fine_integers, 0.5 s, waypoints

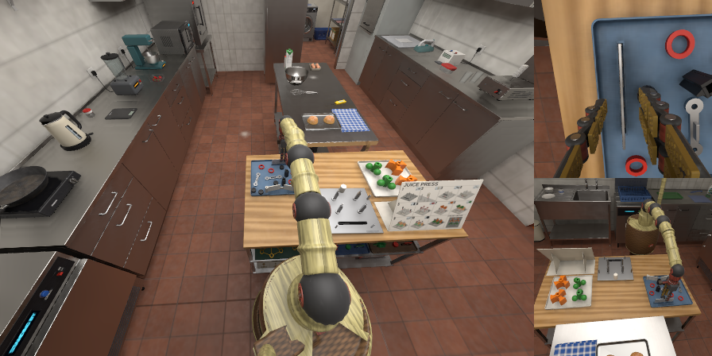R 821 -321 906, 0 -1 -100, -93 37 0, 41. Base. Camera 52 155 1792, 57 -26 -78, -42 -91 0
82128,-32070,90644,17673,-25919,51,4050,0,0,0

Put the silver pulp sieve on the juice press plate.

82242,-32086,87296,17669,-25913,20,2160,14,14,1
